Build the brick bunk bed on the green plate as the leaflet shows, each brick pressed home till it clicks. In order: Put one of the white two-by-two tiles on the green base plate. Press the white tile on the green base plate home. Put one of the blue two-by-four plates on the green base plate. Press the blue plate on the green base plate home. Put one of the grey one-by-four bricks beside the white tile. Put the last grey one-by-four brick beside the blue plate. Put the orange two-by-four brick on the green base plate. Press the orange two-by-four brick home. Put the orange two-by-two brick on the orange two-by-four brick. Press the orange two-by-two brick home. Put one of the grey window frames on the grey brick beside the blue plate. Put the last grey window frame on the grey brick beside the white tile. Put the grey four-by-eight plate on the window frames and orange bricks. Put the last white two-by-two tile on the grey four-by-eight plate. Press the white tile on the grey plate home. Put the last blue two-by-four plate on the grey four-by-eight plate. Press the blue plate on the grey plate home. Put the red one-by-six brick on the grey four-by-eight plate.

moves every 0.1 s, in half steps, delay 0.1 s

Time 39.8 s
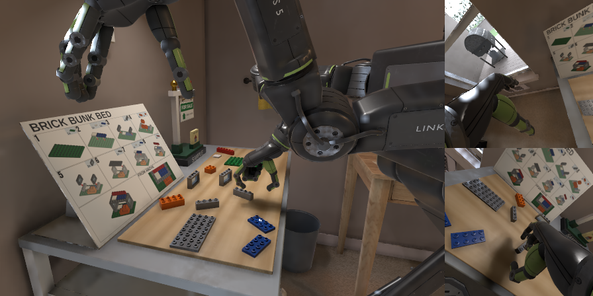C515 R520574409500600500402500518037t515511612i515582613m506543574r490540565l478539559e533498473 L473504326501600500599499511096t515512623i521394624m504394625r487393622l472396602e535516342

R490498392499430502500e473486451
R491496391498430499500e475484447
R491496391498432499500e476482446
R490504397497434501500e478486442
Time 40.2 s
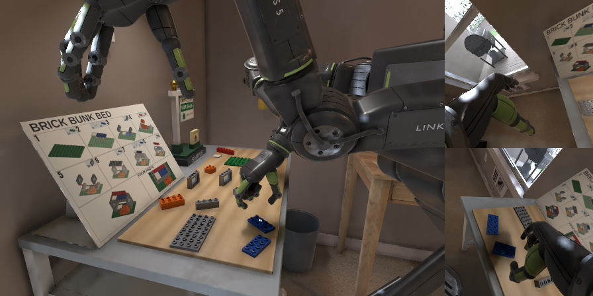C515 R518574383501600501409501459037t515511612i515582613m506543574r490540565l478539559e527494461 L473504326501600500599499511096t515512623i521394624m504394625r487393622l472396602e535516342

R491514405497440501500e480492441
R495524439497460501500
R497532472497482501500
R497522493
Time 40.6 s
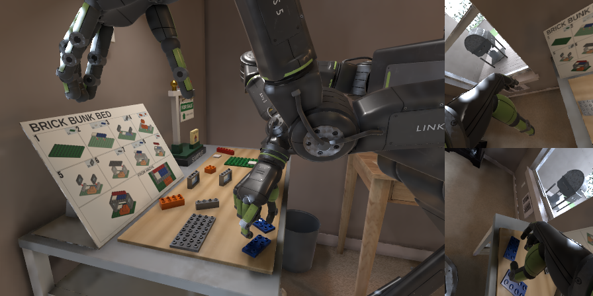C515 R517578364501600501434501425037t515511612i515582613m506543574r490540565l478539559e522492449 L473504326501600500599499511096t515512623i521394624m504394625r487393622l472396602e535516342

R500506500500500500500
hold
hold
R500500500
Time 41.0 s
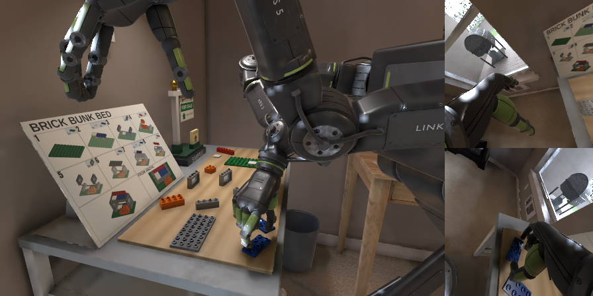C515 R517581363501600500436501423037t515511612i515582613m506543574r490540565l478539559e522495448 L473504326501600500599499511096t515512623i521394624m504394625r487393622l472396602e535516342

R497502498
R494504498
R492504497
R495504497
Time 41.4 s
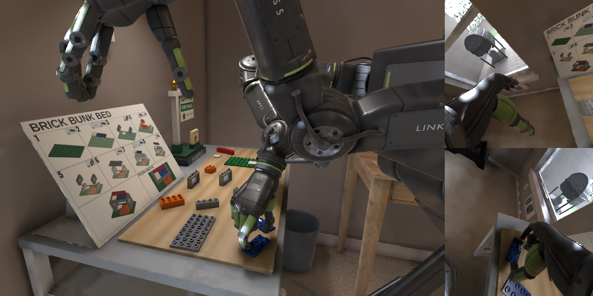C515 R515582363501600500435501424037t515511612i515582613m506543574r490540565l478539559e522495448 L473504326501600500599499511096t515512623i521394624m504394625r487393622l472396602e535516342

R499506497
R503508499
R502508501
R502506501
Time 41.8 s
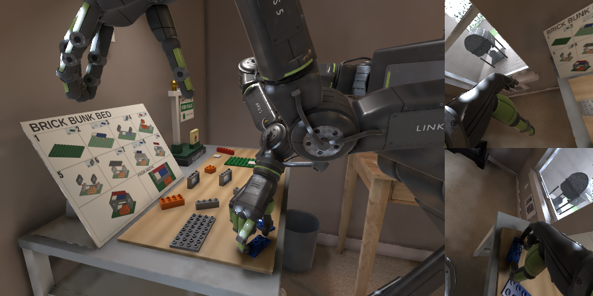C515 R515583362501600500436501424037t515511612i515582613m506543574r490540565l478539559e521497447 L473504326501600500599499511096t515512623i521394624m504394625r487393622l472396602e535516342

R503506499
R501508498
R503498499
hold
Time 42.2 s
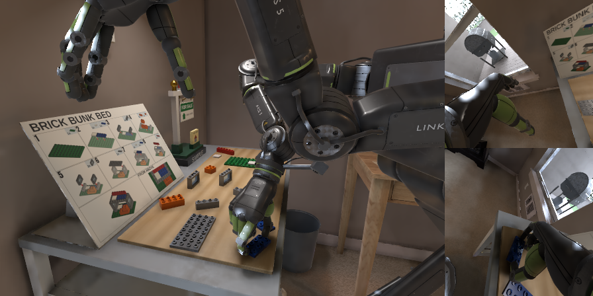C515 R515584362501600500435501424037t514511612i515582613m506543574r490540565l478539559e521498447 L473504326501600500599499511096t515512623i521394624m504394625r487393622l472396602e535516342

Rt501501500i501500500
hold
R501498498
R501498498
hold
Ri500496495
R501502498i501495494
